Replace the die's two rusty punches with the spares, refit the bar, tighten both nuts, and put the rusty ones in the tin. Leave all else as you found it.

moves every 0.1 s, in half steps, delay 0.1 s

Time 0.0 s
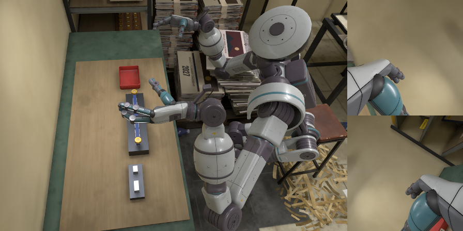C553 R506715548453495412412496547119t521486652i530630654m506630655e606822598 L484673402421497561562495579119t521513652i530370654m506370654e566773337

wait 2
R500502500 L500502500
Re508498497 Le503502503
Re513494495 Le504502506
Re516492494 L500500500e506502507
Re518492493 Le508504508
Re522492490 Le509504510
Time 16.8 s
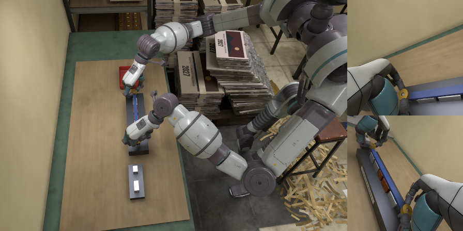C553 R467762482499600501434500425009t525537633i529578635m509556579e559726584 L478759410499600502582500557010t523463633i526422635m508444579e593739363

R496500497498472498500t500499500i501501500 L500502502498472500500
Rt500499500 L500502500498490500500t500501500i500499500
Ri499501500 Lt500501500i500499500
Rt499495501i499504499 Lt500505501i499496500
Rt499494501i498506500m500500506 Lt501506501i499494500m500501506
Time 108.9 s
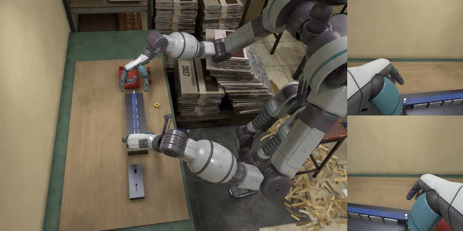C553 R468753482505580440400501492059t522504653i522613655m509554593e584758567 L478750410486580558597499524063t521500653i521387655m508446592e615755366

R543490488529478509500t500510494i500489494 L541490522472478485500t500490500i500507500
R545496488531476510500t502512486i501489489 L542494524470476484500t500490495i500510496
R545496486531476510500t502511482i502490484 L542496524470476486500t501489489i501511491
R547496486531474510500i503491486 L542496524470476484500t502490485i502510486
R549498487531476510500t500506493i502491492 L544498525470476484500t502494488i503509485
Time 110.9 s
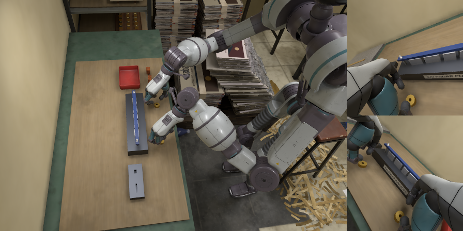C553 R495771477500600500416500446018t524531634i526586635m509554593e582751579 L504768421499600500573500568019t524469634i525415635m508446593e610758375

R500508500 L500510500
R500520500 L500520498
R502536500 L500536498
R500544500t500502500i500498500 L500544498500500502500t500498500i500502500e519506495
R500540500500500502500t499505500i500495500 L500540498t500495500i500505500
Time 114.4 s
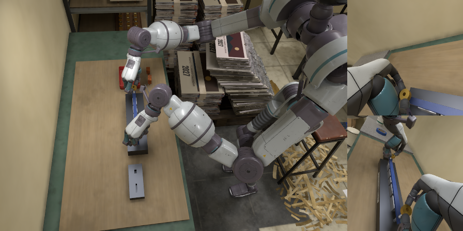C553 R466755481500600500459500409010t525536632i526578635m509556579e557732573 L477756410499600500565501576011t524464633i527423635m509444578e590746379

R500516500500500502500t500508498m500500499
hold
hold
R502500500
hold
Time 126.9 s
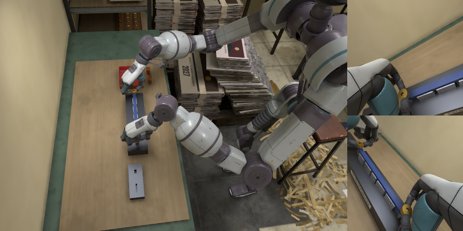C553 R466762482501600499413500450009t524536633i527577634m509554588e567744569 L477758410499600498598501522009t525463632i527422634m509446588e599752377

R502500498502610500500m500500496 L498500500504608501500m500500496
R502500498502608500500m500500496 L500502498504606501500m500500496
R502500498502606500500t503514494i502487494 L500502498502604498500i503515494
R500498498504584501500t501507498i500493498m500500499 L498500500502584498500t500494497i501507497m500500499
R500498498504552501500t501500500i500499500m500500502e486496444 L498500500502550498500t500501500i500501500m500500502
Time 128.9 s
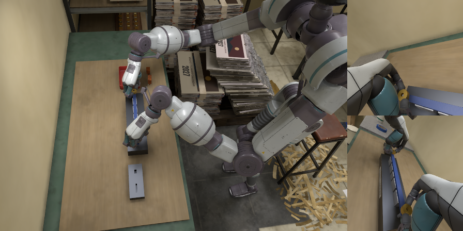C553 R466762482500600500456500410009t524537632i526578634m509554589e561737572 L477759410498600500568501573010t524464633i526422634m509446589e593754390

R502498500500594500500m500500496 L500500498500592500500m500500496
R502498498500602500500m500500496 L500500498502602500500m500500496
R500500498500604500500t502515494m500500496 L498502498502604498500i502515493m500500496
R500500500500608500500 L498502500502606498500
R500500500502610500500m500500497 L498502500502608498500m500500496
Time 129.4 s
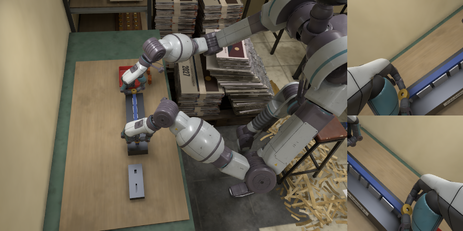C553 R467762482501600498404500472008t523537633i526578634m509554582e568747567 L477758410499600498600501498009t525463633i527421635m509446583e601749370

R500500498502608500500 L498502498504606499500
R498500498504602501500t502513494i502489495m500501498 L498502498504600499500t501487495i502513494
R498498500504576499500t501506498i501495498m500501500 L498502500502574500500t500495498i501506498m500500501
R498498500504542499500t501500500i500500501m500500502 L498502500502540500500t500501500i500501500m500500502
R498500502504488501500t501500500i500501500m500499502 L498502500502486498500i500499500
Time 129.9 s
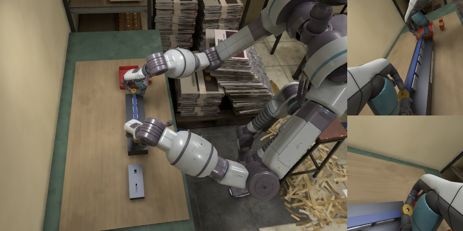C553 R467762482500600498413501550010t523536633i526578634m509555580e568754543 L476758411498600499568501426009t525463633i526421635m509446581e596737359

R498500502504436503500t501500500i500501500 L500502500502436498500t500501500
R497500504502406502500t501499499i500501499e509484603 L502502500502408500500t500501500i500499500
R497498504500398500500t500497500i500502499 L502500502500398500500t500502500i500498500
R495498503498394500500t499494500i499505499m500500502 L500498502500394500500t500506502i500495500m500500502e509550559
R496500499498392502500t500494501i499506500m500500506 L500500502500392502500t500505500i499495500m500500506
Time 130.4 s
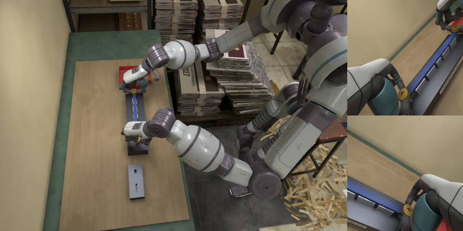C553 R467762482500600501401500488013t524533633i526581634m509554582e569751558 L476758410499600501598501482014t525466634i526418635m509446582e601743361

R496500499496392501500t500503500i500498501m500501511 L500502502498392502500t500496500i500503500m500500511
R496496499496394499500t501505500i501496501 L502498502498394500500t500493499
R496496499496402499500i500496501 L502498502498400500500t500495499
R496498499496428499500t500504500i500495500 L502500502496428499500t500501499i500501500e463504566
R496500497496460499500t500501499i500498499 L500498502496460499500t501497498i500503499m500500499
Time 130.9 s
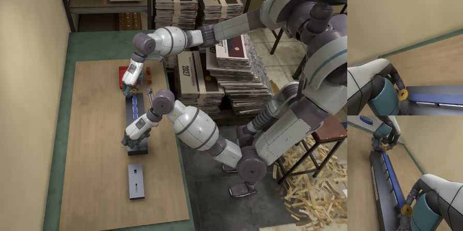C553 R466762482499600501449500414013t524534633i526581635m509555593e562738573 L477759410498600502574500567013t523466634i526420635m509446593e596753384

Rt501507497i502492496m500500497 L501500496t501491496i501508496m500500496
R500500498498502500500t501512494i502488494m500499496 L503500496498502500500t502486494i503512494
R502500500500538498500t501515494i502487494 L500500498498538500500t502485494i502512494m500500496
R502500500500574498500t501516494i502486494m500500496 L498500498498574498500i502512494m500500496
R502498500500596500500t502515494m500500496e537544487 L500498498500596498500m500500496
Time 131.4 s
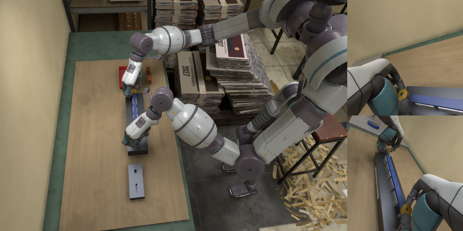C553 R466762482501600500436500423009t524537632i526578634m509554589e563739573 L477759410499600499583501556010t525464632i526422634m509446588e596752381

R502498500500602500500m500500496 L500500498500602500500m500500496
R502500500500604500500m500500496 L498500498502604500500m500500496
R500500498502604500500 L498500498504606501500
R500500498502604500500m500500496 L498500498504604499500m500500496
R500500498502602500500 L498500498504602499500
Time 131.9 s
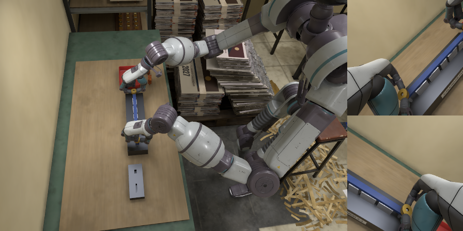C553 R467762483500600498400500504009t524536633i526577634m509554583e569751558 L476759410499600498594500467009t525463632i526421634m509446582e600743361

R500500498502598498500t502513495i502489495 L498500498502596500500t501490496i502511495
R500498498504572499500t501505498i501496498m500500501 L498500500504572501500t500496499i501505499m500500501
R500498498504542499500t500499500i500500501m500500502 L498498500504540501500t500501500i500500501m500500502
R500498500504518499500i500501500 L500498500502518498500i500499500
Rt501499500
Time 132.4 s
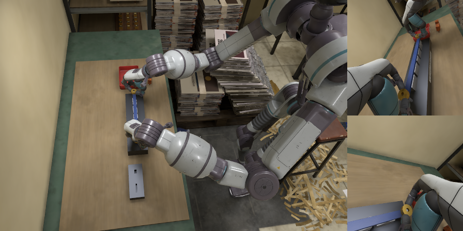C553 R467762482499600498416500554011t523535633i526578635m509554582e568753542 L476758411498600500565501424011t525464633i526420635m509446582e595736358

Rt501499499i500500499 Lt500501499i500500499
Rt501497499i500502499 Lt500503500i500498499
Rt501494501i499507500m500500503 Lt500505501i500497499
Rt501494500i499508500m500500506 Lt500504500i499497499
R500500500500498500500t500498501i499505501m500500507 L500500500500498500500t500501500i499498500m500500501
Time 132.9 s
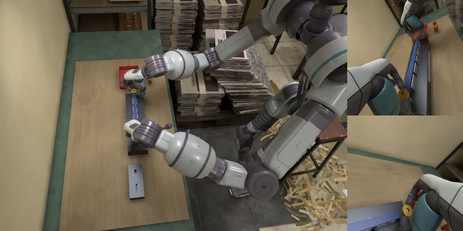C553 R467761482500600500416500555020t524529633i526585634m509554586e567753540 L476759411499600500564501423018t525469633i526416634m509446582e594735358

R498502500500472500500t500502500i500501501m500500506e503498537 L500502500500472500500i500499501m500500505
R498502502500432500500m500500504 L500502500500434500500t499500500i500499501m500500507
R499500504500408502500 L502500502500408500500m500500507
R499496504498400502500 L501494504500400502500m500500506
R500498502498398502500m500500501e502468600 L502496502500400502500t500500501
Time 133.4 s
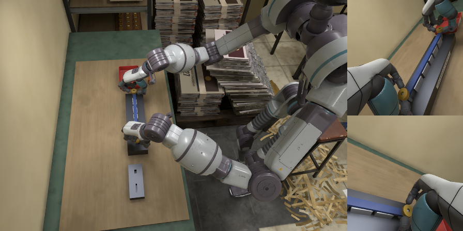C553 R467762482500600501400500501018t524531633i526586635m509554592e568750558 L476759410500600501596500471018t524469633i526415635m509446590e600742360

R498500500498396500500 L500502500500398502500
R496502497498396500500i500498500 L500502500498396502500i500501501
R496498499496398499500t500503500i500495500 L500500502498398502500t500496500i500504501
R498498500496402499500t500504500i500495500 L500498502496402499500t500495500
R498498500496420499500t500504500i500495500 L502500502496420499500i500505500
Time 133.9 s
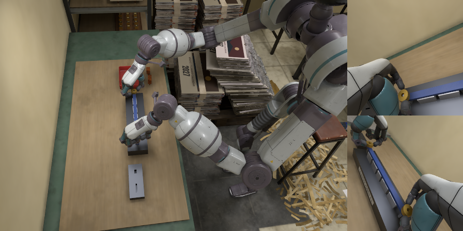C553 R467762482499600502432501427015t524532633i526583635m509554593e565741572 L476759410498600502587501550016t524468634i526417636m509446592e598750375

R496498497496448499500t500503500i501495500 L502498502496448499500t500501500i500502500
R499500496496476499500t500502500i500499500 L502500498496476499500t501498498i501503498m500500499
Rt500498499i500499499 L503498496t501492496i501508496m500500497
R500500498498522498500t501504497i501494497m500500498 L503500496498522500500t502485494i503513493m500501496
R500502500500560498500t501511495i502488494m500500496 L498500498500560500500t501486494i502512494m500500496
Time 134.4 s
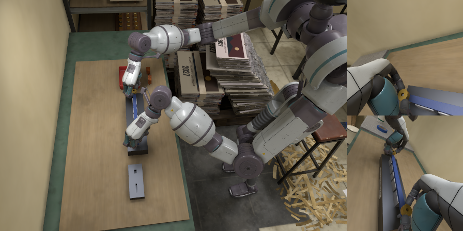C553 R466762482499600499457499410012t524534633i526580635m509554593e560735573 L477759410498600500567501574011t524465632i526422634m509446590e593752387

R502500500500586500500t502516494i503485493 L498498498500586498500t501484494i502514494m500500496
R504498501500598500500m500500496e535546478 L500498498500598500500m500500496e538474407
R502498500500602500500t502515495i502485494m500500496 L498500500502602500500m500500496
R502498500500604500500i502485494m500500496 L500500500502604500500i503515494m500500496
R502500498502604500500m500500496 L500500498504604499500
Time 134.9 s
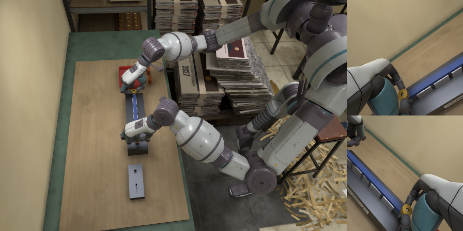C553 R467762482501600499406500467009t523536633i526577635m509554586e567744570 L476759410499600498600501504009t524463633i526422634m509446584e600747368

R502500498502604500500t503515494m500500496 L500500498504604499500i503515493m500500496
R500500498504602501500 L500502500502602498500
R500500498504586499500t502508497i502492497m500500499 L500500500502586500500t501492497i501509496m500500499
R500500498504556499500t500501500i500499500m500500502 L500500500502554498500t500499500i500501500m500500502
R500500500504510501500t500499500i500501500 L500500502502510498500t500501500i501500500e494514519
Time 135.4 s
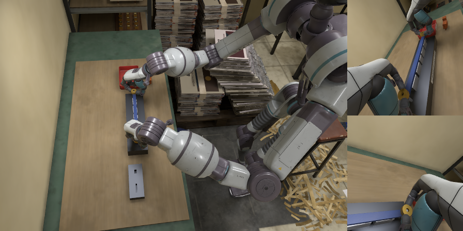C553 R467762482500600498412501548009t523536633i527577635m509554582e567752546 L476759411498600499569501428009t524463633i526421635m509446580e596735356

R498500500504456501500e502492553 L500502502502456498500t500501500i501500500e522548535
R498500502502416500500t501499499i500500499 L500504502502416500500t500501500i500500499
R497496504502398500500t500498500 L500498500500400500500t500501500i499499500
R498498502500394500500t500495500i500503499 L502498500500396502500t501506501i499495500e519550550
R498498500498394502500t500493501i499507500m500500504 L502498502498394502500t501507501i499494500m500500505
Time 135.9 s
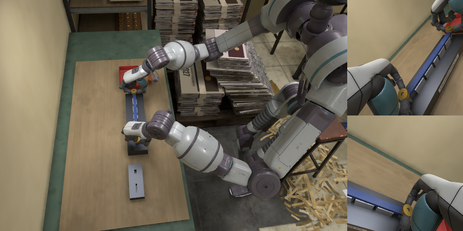C553 R467762482500600501400500496013t523533633i526579635m509554584e568750558 L476759410500600501597501474013t524465633i527419635m509446582e600744363

R498500500496394501500t501500500i500502500m500500509 L502500502498394502500t500502500i499499500m499500511
R496498501496396501500t501505500i500501501 L500498502498398500500t500495499i500504500
R496498499498400500500t501509499i500500501 L500500500498402500500i500504500
R496498497498414500500t500505500 L500500500496414499500t500495500i500504501
R496498497496444499500t500503500 L502500500496442499500t500502500i500504501
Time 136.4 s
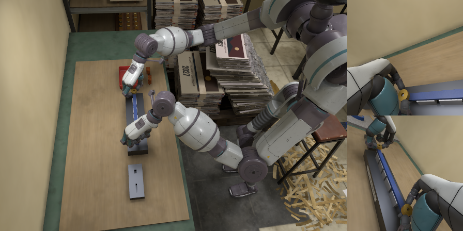C553 R467762482499600501447500415013t524535633i526584636m509554593e561736574 L477759410499600502575500566014t524467634i526419635m508446593e595754388

R496498497496472499500t500500499i500496498m500500499 L500498500496472499500t501498499i501502499m500500499
Rt501505497i502491496m500500497 Lt501493496i501506496m501500497
R500500498500514498500t501511495i502486494m500499496e510516490 L502500500498516500500t501486495i502511494m501501496e506496479
R502500500500552498500t501514494i502487494m500500496e532546480 L500500500498552500500t502485494i502512494m500500496
R502500500500584498500t501515494i502487495m500500496 L500498498500584500500t502484494i503514494m500500496
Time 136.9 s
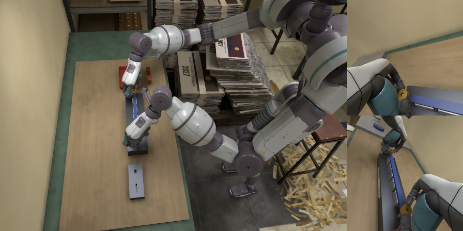C553 R466762482500600499451499413009t524536632i526578633m509554590e561736573 L477759410499600500573501569010t524464632i526422634m509446590e594754390

R502498500500600500500t502515494m500500496e540554469 L500500498502600500500m500500496
R502500500500604500500m500500496 L498500498502604500500m500500496
R502500498500606500500m500500496 L498500500502606500500i502515494m500500496
R502500498502608498500m500500496 L500500500502608498500m500500496
R500500498502608498500 L500502500502606498500
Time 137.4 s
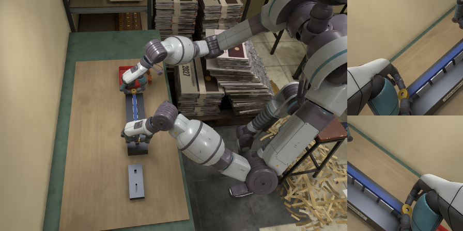C553 R467762483500600498401500484009t524536633i526578634m509554583e570749563 L476759410499600498599501486009t524463633i527422634m509446583e601748368

R500500498502608498500m500501497 L500502500502606498500m500499497
R500500498504588499500t501508497i501494498m500500499 L500500500504586499500t501493497i501508497m500500499
R500500498504554499500t500501500i500501500m500500502 L498500500504554499500t500501500i500501500m500500502
R500500500504504499500t501500500e492494499 L500502500502504498500i500500499
R498500502502450500500t501499500i500501500e499492559 L500502502500450500500t500501500i500499500
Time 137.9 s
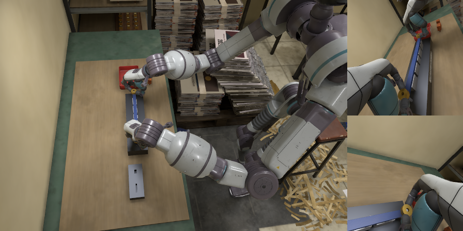C553 R467762482499600499413500549011t523535633i526579634m509554583e569754541 L476759411499600500569501427011t525464633i527420635m509446582e595737359

R496500501502414500500i500501500 L502502502500414500500t500501500
R498498502502398500500t500498500 L502500502502400500500t500502500i500499500e531550532
R496496501500394502500t500495500i500504500 L500498500502396502500t500506501i499495500
R496498501498392502500 L500500500500394502500t500506501i499494500m500500505
R498500500496390499500t500502500i499500501m500500510 L502500502498392500500t500499500i499501500m500500510
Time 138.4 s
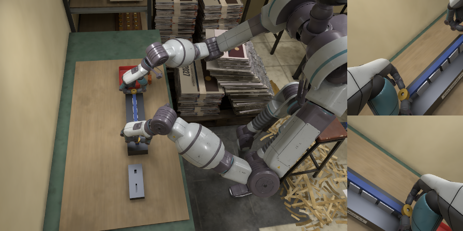C553 R467762482500600501403500475016t524531633i526582634m509554583e569750560 L476759410499600501600501495016t524468633i526417635m509446583e601746365

R498498500496392499500t500505500i500497501 L502500502498394500500t500495500
R496496501496396501500i500496501 L500498502496396499500
R496498499496418501500t500504500i501495500 L502498500496418499500t500495500i500504501
R496498497496450499500t500498500i500499500 L502498502496450499500t501500499i500500501
R500500498498478498500t500504498i501493497m500500498 L502500498496478499500t501497498i501503499m500500499
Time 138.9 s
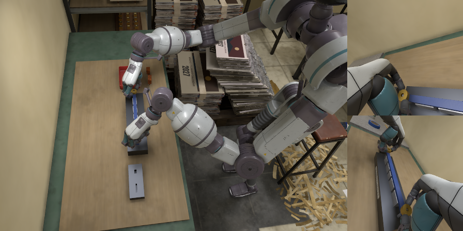C553 R466762482499600500454499411012t524535634i526581636m509554593e562738572 L477759410498600501570500571012t524466634i526420635m509446593e594753387

R503500496500496498500t501511495i502487493m500499496 L503500496498496500500t501491496i501508496m500500496
R502500498500526500500t501516493i503483491 L503500496498526500500t502485494i503514493
R504500499500564500500t501514494m500500496 L500500498498564500500t501485494i502512494m500500496e531492433
R506498499500590498500t502515494i503486494m500500496 L500498498500592500500t501483494i502514494m500500496
R506498499500600500500m500500496e536548470 L500498498502602500500t501484494i502514494m500500496
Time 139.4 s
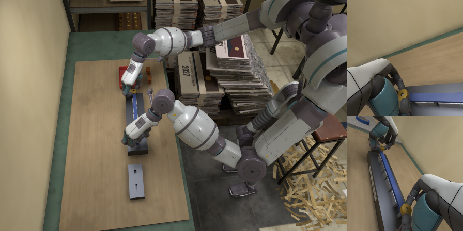C553 R466762482500600499434500425008t522537632i526578634m509554588e563739572 L477759410499600499585502553009t525464632i527422634m509446588e596753383

R505498497500604500500m500500496 L500500498502604500500m500500496
R505498497500606500500m500500496 L498500498502604500500i503515493m500500496
R503498494502606500500 L498500498502604498500
R503498494504604501500t505515494m500500496 L500500498502602498500m500500496
R501498494504602501500t505514495m500501497 L500502500502600498500t501486494i502515493
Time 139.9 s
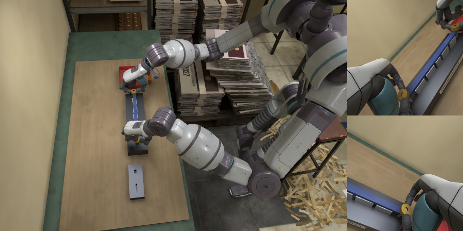C553 R467762483501600497400501508008t521537632i528577634m509554582e570751558 L476759410499600498593501464009t525463633i527421635m509446582e601744362

R501498494504580501500t503507498i501494498m500500499 L498500500504580499500t501493497i501507497m500500499
R499498494504550501500t500501500i500501500m500500502 L498500500504550499500t501500500i500501500m500500502
R499498496504524501500t501500500 L500500500502524498500t500501500i500499500
R497498495t501499499
Ri500500499 Lt499501500
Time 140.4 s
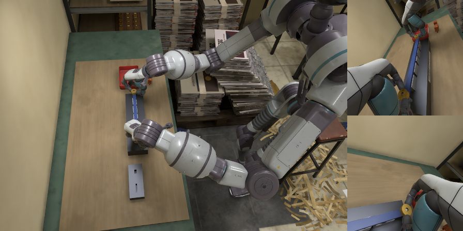C553 R468762483499600498416501554009t520536633i527579635m509554582e568754540 L476759411498600500564501423011t525464633i526419635m509446582e595735358

Rt502498499i500501499 Lt499502500i500499500
R498498498t502494500i499506500m500500502 Lt500506501i500495500m500500502
Rt503493500i498507500m500500506 Lt500505500i500494500m500500506
Rt504494501i498506501m500500508 Lt500503500m500500507
Rt502500501i499502501m500500507 L500502500i500499500m500500507
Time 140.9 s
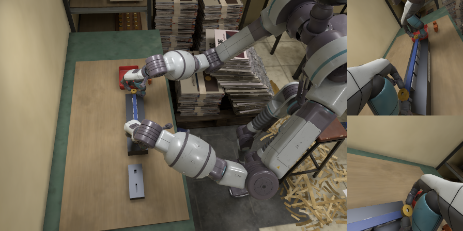C553 R467762482499600499416500555020t522529632i526585634m509554586e568754539 L476759411499600500564501423019t524470634i526414635m509446586e595735358

Rm500501505 Lm500500505
Rt500503500 Li499501500
hold
hold
R498500500500460500500e503496549 L498502500500460500500
R498500500502420500500m500500501 L498504500500420500500m500500501e537538509
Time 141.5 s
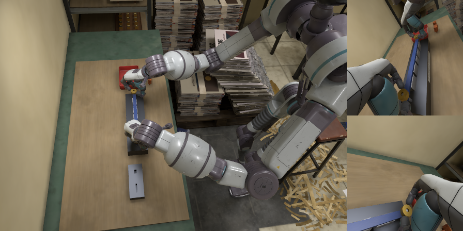C553 R467762482499600499416500555019t524531633i525586635m509555592e568753539 L476759411499600500564501423019t524470633i525414635m509446592e595735358

R499500506502402502500 L502502502500402502500
R499498504498400502500 L501494504500400502500
R498500502498398500500 L502498502500400502500
R496500499498396500500 L500500500498398502500
R496500497496394499500t500502500i500497500 L500500500498396502500t500498500i500502500
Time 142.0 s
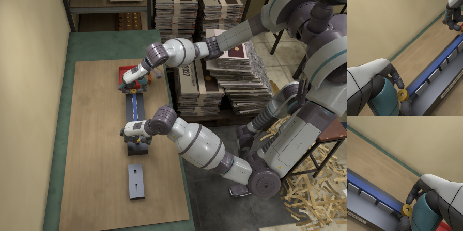C553 R467762482500600502405500468019t524531633i525586635m509555593e568746567 L476759410499600501600501502019t524470633i525414635m509446593e601748369

R498500500496396499500t500505500i500495500 L500498502498396500500t500495500i501505500
R498500502496402499500i500495500 L502498502498402500500
R496498499496430501500i501495500 L502496500496428499500i501505500
R496498497496460499500i500498500 L502500500496460499500t500502499i500502500
Rt500502498i501495497m500500498 L503500496496484499500t500499499i500503499m500500499
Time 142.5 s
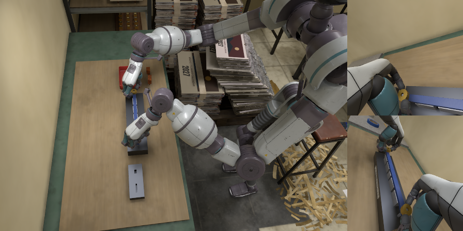C553 R466762482499600500452500412012t524535633i526581636m509555593e561737573 L477759410498600502571500570013t524466634i526419635m509446593e594753386

R503502496498502498500t501508496i502489495m500499496 L503500496498502500500t501493497i501507497m500500496
R504502499500538498500t502514494i503484492 L500498498498538500500t501485495i502514494
R504500501500574498500i502487494m500500496 L498500500498574500500t501484494i502513494m500500496e532490425
R504498499500596500500t503515494i503485494m500500496 L500498498500596500500t502484494i503514494m500500496
R504498499500602500500m500500496 L500498498502602500500t502484494m500500496
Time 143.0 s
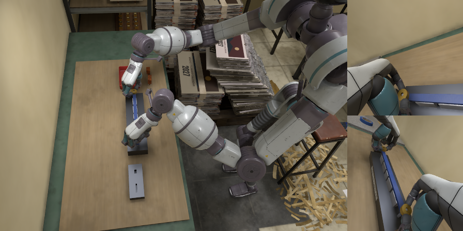C553 R466762482501600500437500423009t523536632i526578634m509554589e563739573 L477759410499600499583501555009t524464632i526423634m509446589e596752381

R504498499500604500500t503515494m500500496 L498500500502604500500i503515493m500500496
R505500497502606500500m500500496 L498500500504604501500m500500496
R503500496502606500500 L500500500504604499500m500500496
R503500496502604500500m500500496 L500500500504602499500
R501500496504598501500t503512495i501489495 L500500500504598501500t502488495i502512495m500500498
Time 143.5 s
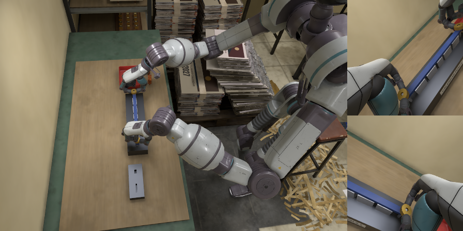C553 R467762483501600498400501504009t522536633i527577634m509554583e568750559 L476759410499600498594500467009t524463633i527422635m509446583e600742361

R501498496504572501500t501505498i500496498m500501500 L500500500504572501500t500495498i501505498m500500501
R501498496504536501500t501500500i501500500m500500502 L501500504502538498500t498501500i501502499
R498498500504482499500t501499500i501500500 L503502507500482498500i501502499e509532528
R496500499502434500500t501498500i501500500 L503502507500434498500t498502500i501502499m500500501e531558538
R498500502502406500500i500500499m500500501 L505502505502406500500i501500499
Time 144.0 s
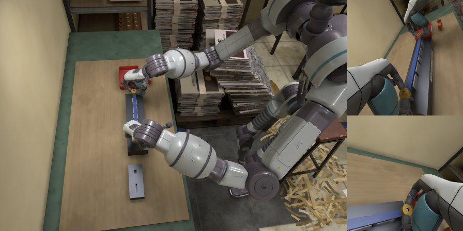C553 R467762482500600499411500546011t521535633i527579635m509554582e567752545 L475759410499600500572501430011t524464633i526420636m509446582e596737359

R497498504500396502500t501497499i500502499 L504500503500398502500t501504500i500498499
R496498501498394502500t501494500i499506499m500500503 L502500500500396502500t502507501i499494499m500500503
R496498499498394502500i498507500m500500506 L500498500500396502500i498494499m500500506
R496498499498396500500t502503501i499498501m500500510 L500498502498396500500t501497501i499502501m500500509
R498498502498400500500t501507501i499496501 L500498502498398500500t500495500i500504501
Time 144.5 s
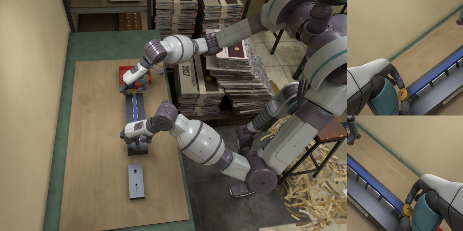C553 R467762482500600501409500459019t523529633i526585634m509554585e567746568 L476759410499600501599501512020t524471633i526415634m509446586e601751372

R496498501496404499500t501510500 L500500502498402500500
R496500499496428499500t500504500i500495500 L502500500496428499500t500500499i501505500
R496498497496458499500t500497500i500499500 L502498500496458499500t500498499i500502499
Rt500501498i501494497m500500498 L503500496496482499500t501493497i501507497m500500497
R503500496498500500500t501506496i502491495m500499496 L502500498498498500500t502487495i502511494m500501496
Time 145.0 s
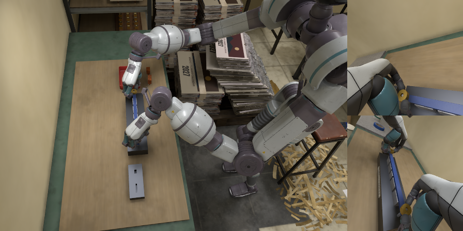C553 R466762482499600500458499409013t524534634i526581636m509554593e560735573 L477759410499600501567500574013t524467633i526421635m509446592e594755392

R504500499500532498500t501509496i502489495 L502498498498532500500t502485494i503513494
R504498499500568498500t501509496i502488494m500500496 L500498498498570500500m500500496
R507498497500592500500t502510496i502489495m500500496 L500498498500592500500t501484494i502514494m500500496e539486410
R507498497500600500500t502512496i502489495m500500496 L498498498502600500500m500500496
R505496497500604500500t503513495i502488494m500500496 L498500500502604500500m500500496
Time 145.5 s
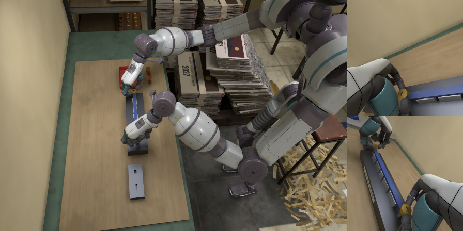C553 R466762482501600500426500433009t523536632i526578634m509554588e564740573 L477759410499600499590501543009t524464632i527422634m509446586e598753381

R505498497500608500500t504515494i503485494m500500496 L498500498504606501500
R503498496502610502500m500500496 L498500498504608501500m500500496
R501496494504608501500t504515494m500500496 L498500498504606501500
R501496494504604501500t503513495i501489495 L498500498504602499500t502488496i502512495m500499498
R499496494504576501500t501505498i500496498m500500501 L498500500504574499500t501495498i501505498m500500501
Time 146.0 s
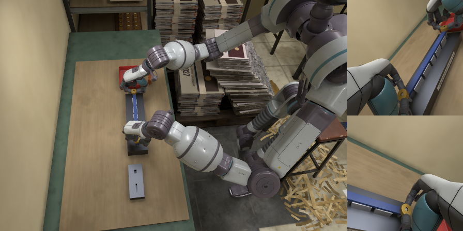C553 R467762483501600498402501520008t522537632i527577635m509554581e568751555 L476759411498600498588500452009t524463633i526422635m509447581e599742362

R499496496504538501500t501500500i500500499m500500503 L501500504504538499500t498501500i500502499m500500502
R498496498504482501500t502499500i501500500 L503502505502482498500i500501499
R496498499504434501500i501500499m500500501 L503502507500434498500t498502500e530536512
R496498501502406502500t501499499e505480603 L504500503500408500500i500500499
R496498501500398502500t501497500i500501499 L504500503500398502500t501504500i500498499
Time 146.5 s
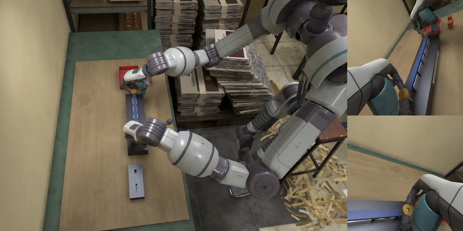C553 R467762482500600500405500532011t522535633i527579635m509554583e567751550 L476759410499600500582500442011t523464633i526420635m509446582e598740360

R496496501498396502500t501493501i499506500m500500502 L502500502500396502500t501506500i499495499m500500503
R498498500498394500500t501493501i498507500m500500506 L500500502500396502500t501506500i499494500m500500507
R496498499496396499500t502502501i499502501m500501510 L500498500498396502500t501497500i500502501m500499510
R496498499496400499500t501506500i499501501 L502498500498398500500i500504501
R496498501496404501500t501510500i500501501 L502500502498402500500t500491500
